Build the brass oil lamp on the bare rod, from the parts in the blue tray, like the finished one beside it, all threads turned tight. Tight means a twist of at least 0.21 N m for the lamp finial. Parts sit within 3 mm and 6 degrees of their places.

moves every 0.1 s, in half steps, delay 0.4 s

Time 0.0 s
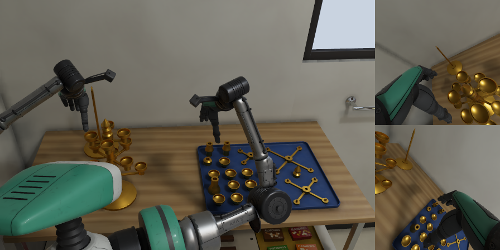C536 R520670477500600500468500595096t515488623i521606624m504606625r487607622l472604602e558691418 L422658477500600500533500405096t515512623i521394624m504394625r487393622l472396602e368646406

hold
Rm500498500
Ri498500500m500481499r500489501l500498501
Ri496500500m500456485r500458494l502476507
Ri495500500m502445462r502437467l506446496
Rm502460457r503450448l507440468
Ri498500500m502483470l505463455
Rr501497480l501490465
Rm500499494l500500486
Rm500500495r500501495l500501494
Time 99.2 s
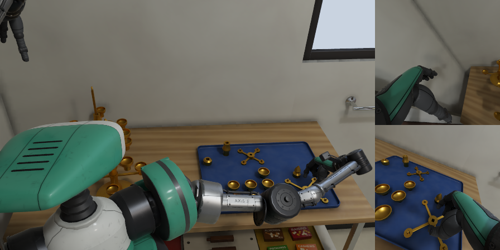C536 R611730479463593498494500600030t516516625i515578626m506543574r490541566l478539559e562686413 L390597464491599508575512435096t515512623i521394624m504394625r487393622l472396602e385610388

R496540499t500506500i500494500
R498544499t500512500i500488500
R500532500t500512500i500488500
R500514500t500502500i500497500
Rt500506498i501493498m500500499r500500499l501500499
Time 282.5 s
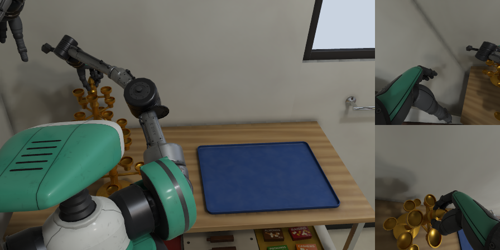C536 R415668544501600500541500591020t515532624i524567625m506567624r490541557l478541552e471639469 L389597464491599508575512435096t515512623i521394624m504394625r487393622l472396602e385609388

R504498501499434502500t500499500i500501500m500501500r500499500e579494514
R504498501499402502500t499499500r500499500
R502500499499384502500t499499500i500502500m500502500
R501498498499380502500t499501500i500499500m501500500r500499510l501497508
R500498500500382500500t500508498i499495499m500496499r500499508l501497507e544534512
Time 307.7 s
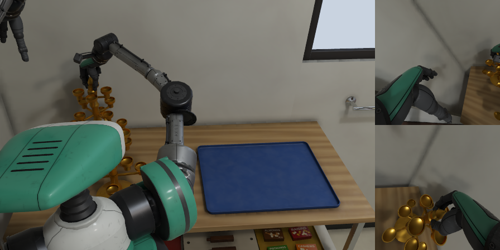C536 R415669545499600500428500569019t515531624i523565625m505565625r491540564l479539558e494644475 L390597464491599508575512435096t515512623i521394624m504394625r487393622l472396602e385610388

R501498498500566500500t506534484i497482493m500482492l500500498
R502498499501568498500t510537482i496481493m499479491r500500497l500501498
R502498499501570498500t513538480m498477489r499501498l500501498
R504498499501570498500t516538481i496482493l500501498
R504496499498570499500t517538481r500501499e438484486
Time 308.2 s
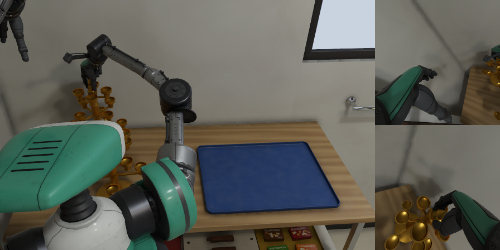C536 R415669544499600500452500588017t510532623i525563625m506566625r491540560l479540554e493641474 L390597464491599508575512435096t515512623i521394624m504394625r487393622l472396602e385610388

R506496500498554499500
R507496498501528498500t519538480i497481492r500501499l500501499
R507496498501510498500
hold
Rt520538480r499501499
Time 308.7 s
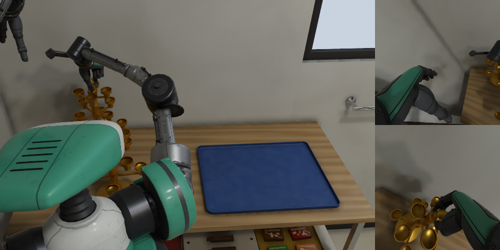C536 R414669544499600500509500600016t505533622i524562625m504566625r490541557l479541552e483636471 L389597464491599508575512435096t515512623i521394624m504394625r487393622l472396602e385609388

Rt514528489i495486495m502484493
R504496499t504508498i498496499m501496499r501500500
R504496499498498499500t499499500i499500500m500501500r501499501
R504498499498486499500t500499500i499501500m499501500
R504498499499472502500t500498500i499501500m499501500
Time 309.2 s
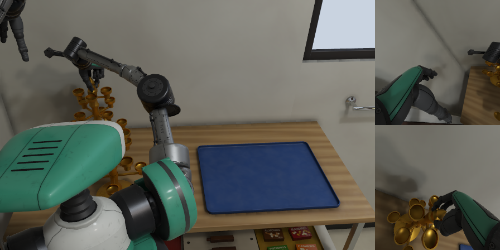C536 R415669544500600501516500599014t508534622i527562625m503564625r490542556l478542551e480636470 L390597464491599508575512435096t515512623i521394624m504394625r487393622l472396602e385610388

R504498499499450502500t500498499i500501499m500502499
R502498499500440500500t502492500i500505500m501507500r499500502l500499501
R502500499500458500500t505489501i500510500m502510500r499500504l500498504
R499500498500482500500t506491501i497511500m502507500r500499503l501497504e513498499
Rt505495501i497505500m502502500r500499506l501499505
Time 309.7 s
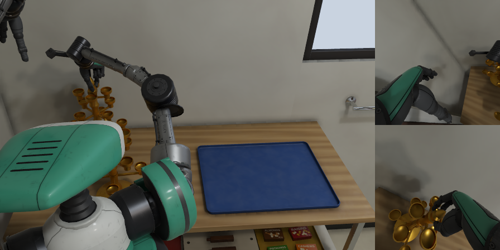C536 R415669544499600500507500600020t507531623i527565625m502566625r491541557l478542551e483636471 L389597464491599508575512435096t515512623i521394624m504394625r487393622l472396602e385610388

Ri498500500m502499500
Rt502499500i499498500r500500504l500500503
R502500501500494500500t501499500i499500500m501500500
R504500501498466499500m500501500l500500502
R504500501498438499500t501503500i500497500m500497500r500500501
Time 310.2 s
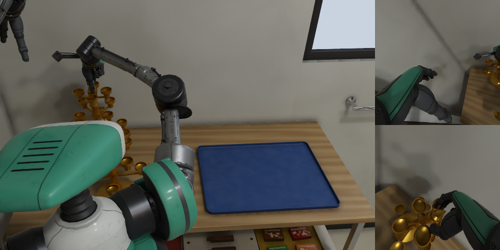C536 R415669544500600500478500597041t513519624i524576625m505575625r490540563l479539556e489637472 L390597464491599508575512435096t515512623i521394624m504394625r487393622l472396602e385610388

R503500503499424502500t501509500i500491500m500491500
R501500502499428502500t501511500i500489500m500488500
R499500502499454502500t500510500i500489500m500488500
Rt500509501i501500500m500499500
Rt500505499i499496499m500497498
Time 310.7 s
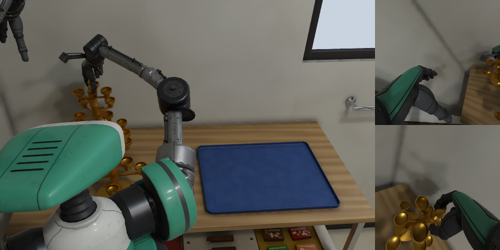C536 R415669544500600499457501590041t514519624i523575625m506574625r490540565l478539559e492640473 L390597464491599508575512435096t515512623i521394624m504394625r487393622l472396602e385610388

Rt502522491i498488495m499489494r500500497l501500498
Rt505535482i497479492m499480490
R501498498500506500500t505536481i497478492m499480490r500500497l501500497
R501496498500528500500t506538481i496477492m499479491r500500497e504484493
R501498496501552498500m499479490r500500497l500500498
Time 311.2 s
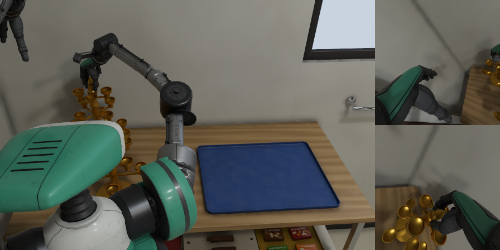C536 R416669545499600499429500570021t515530625i524567626m506565625r490540566l479539559e493644475 L390597464491599508575512435096t515512623i521394624m504394625r487393622l472396602e385610388

R501498496501564498500r500500497l500500498
R501498498501566498500t509537481i498476491m503483492r500500497l500500498
R501498498501568498500e467472485
R501496496500568500500t513537481m504482491r500501498l500501498
R499496496500568500500
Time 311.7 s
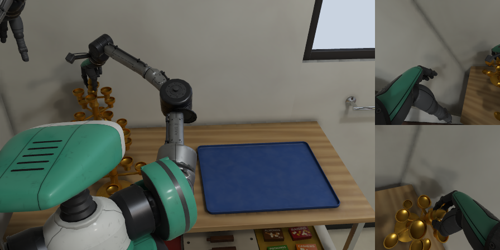C536 R415670544499600499448500585015t511532623i523565625m501560624r490540561l479540555e494642474 L390597464491599508575512435096t515512623i521394624m504394625r487393622l472396602e385609388

R499496496501560498500t516535482r499501498l500501498
R502496494499538498500
R502496494498516499500t520533484i492482492m500481491r500501499l500501499
Rt520532485r500502499l500501499
Rt521531485i493482492m501482491
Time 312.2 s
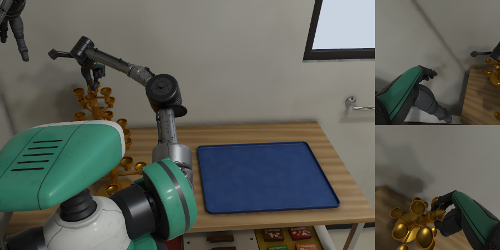C536 R415670545499600500504500600013t505534622i528560625m505563625r491541558l479541552e485636471 L390597465491599508575512435096t515512623i521394624m504394625r487393622l472396602e385610388

Rt521533484
Rt508518494i498488496m501492496
Rt494501499i500498500m499500500r500499500
R497498495500492500500t494500499i500498499m499502500
R499498496500482500500t496499499i500499499m499502500
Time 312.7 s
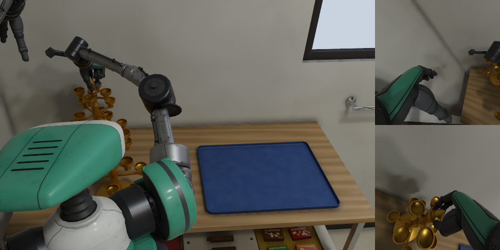C536 R415670544499600500515500599016t511532623i524565625m504561624r490542556l478542551e481636470 L390597464491599508575512435096t515512623i521394624m504394625r487393622l472396602e385609388

R501498498498464499500t499498500i500500499m499502500
R500498500498444499500t500497500i499500500m499502500e544506505
R500498500500446500500t503490501i499506500m500509500r500499502l500499501
R501496498502470501500t506488501i499511499m501514500r500499506l501498505
R501498498t506491501i499509499m503510500r500499505l500498504
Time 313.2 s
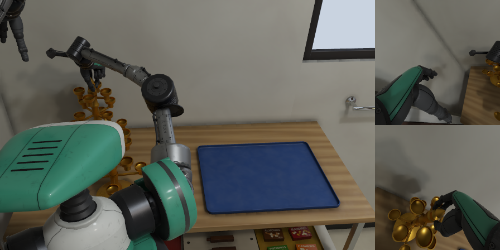C536 R415669544500600500507500600019t506532622i526567625m503564625r490542556l478542551e483636471 L390597464491599508575512435096t515512623i521394624m504394625r487393622l472396602e385610388

Rt505495501i499503500m503503500l501498504
Ri499499501r500500502l500499504
Rt502507501i500495501m501495501r500500505l501500504
R499502502t501513500i500490500m500490500
Ri500487500m500488500
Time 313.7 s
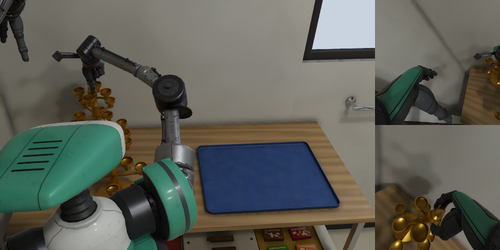C536 R415669544500600500477500597043t512519623i524577625m505577625r490540561l478540555e489637472 L390597464491599508575512435096t515512623i521394624m504394625r487393622l472396602e385610388

Rt500511500i500487500m500488500
Rt500502499i499498499m500499499
Rt502519493i498492496m500494496r500500498l500500498
R501500498499498502500t504534484i497484493m499486492r500500497
Rt506539480i497480492m499482491l500500497
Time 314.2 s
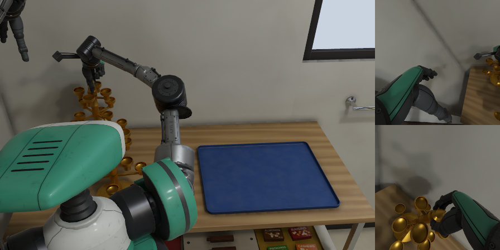C536 R415669545500600500478500597022t515529624i524567626m506566625r490540566l479539559e489638472 L390597464491599508575512435096t515512623i521394624m504394625r487393622l472396602e385610388

Rt506537481r500500497
Rt506538480i497477492m500481492r500500497l501501498
R500498500500486500500r500500497l501501498
R502500501500464500500r500500497l501501498
R503500503500446500500
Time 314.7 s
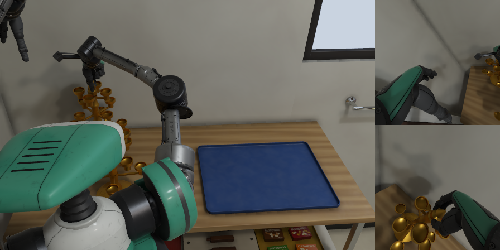C536 R415670544499600500477500597018t514532623i523566625m505564624r490540563l479539557e490638472 L390597464491599508575512435096t515512623i521394624m504394625r487393622l472396602e385610388

R503502503500438500500r500501497l500500498
R501502502500450500500
R499502502500474500500t498538480i497476491m500485493l500500498
hold
Rt495538480m501487493r499501499l500501499
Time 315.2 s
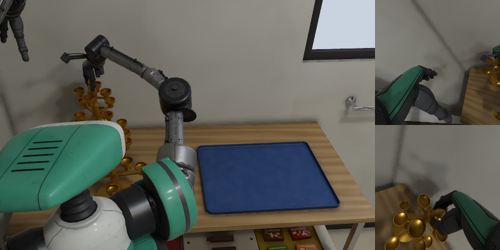C536 R416670545499600500451500587017t520532624i524567625m505562624r491540559l479541554e493640473 L390597464491599508575512435096t515512623i521394624m504394625r487393622l472396602e385610388

hold
R498502499498492499500t494538480r499501499
R496504499498476499500e491502504
R494504498498472499500
Rt492538480m500487494r500501499
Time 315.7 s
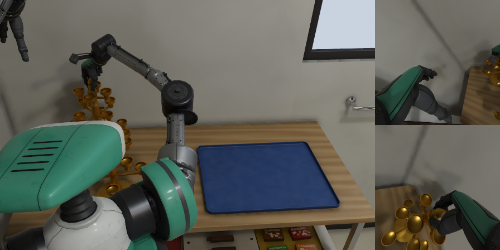C536 R416670545499600500437499578016t522532623i523567625m505561624r490541557l479541552e495643474 L390597464491599508575512435096t515512623i521394624m504394625r487393622l472396602e385610388

hold
hold
Rt491538480i497477491
hold
hold
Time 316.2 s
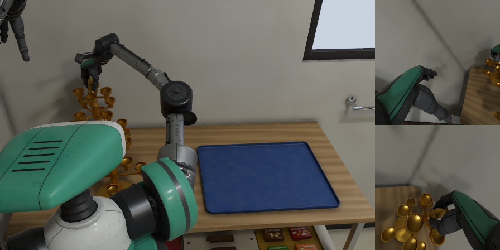C536 R416670545499600500428500569017t522532623i523567625m506561624r490542556l478541551e494644475 L390597464491599508575512435096t515512623i521394624m504394625r487393622l472396602e385609388

hold
hold
R494504498499498498500t496532485i498481493m500489495
R493506496t496513496i500493498m500495498
R493504496501504498500t500499500i500501500m500501500
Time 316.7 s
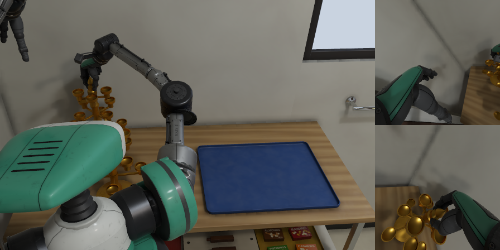C536 R416670545500600500427500569017t519532624i523567625m505562624r490543556l478541551e494644475 L390597464491599508575512435096t515512623i521394624m504394625r487393622l472396602e385609388

R493504494500508500500t500499500i500502500
R493500494t500499499i499502500m501502500
Rt500499499i500503500m501502500
R495496495t500495500i500505500m500505500r500500501l500500501
Rt499490500i500508500m501511500r500500503l500499502
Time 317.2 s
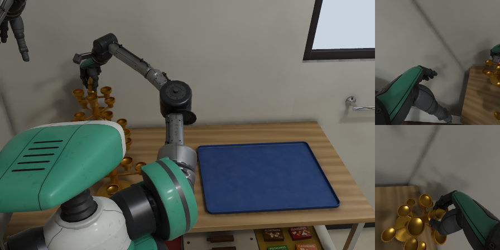C536 R416670545501600501429500570021t519530624i524567625m505563624r490543556l478541551e493644475 L390597464491599508575512435096t515512623i521394624m504394625r487393622l472396602e385609388

Rt498491501i500505500m501511501r500497505l501498505
Rt498495501i500501500m501505501r500498506l500499503
Rm500500501r500500504
Rt499501500r500500504l501499503
R501500502m500499500r500500502
